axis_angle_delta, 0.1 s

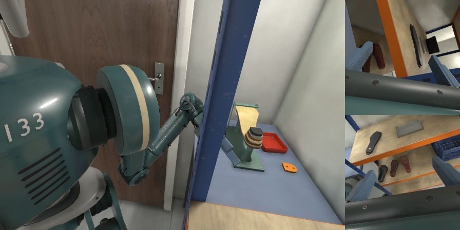R 301 -262 393, 61 66 -43, 72 -69 -5, 110. L 183 431 203, 97 -11 -21, 9 -65 76, 110. Base. Camera 363 111 496, -70 50 -50, 54 84 7

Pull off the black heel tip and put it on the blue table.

right position: 0.0 -0.1 0.0
left position: -0.1 -0.1 0.0; rotation: 0.68 -0.46 0.57 0.1
base: 0.7 1.3 -2.8
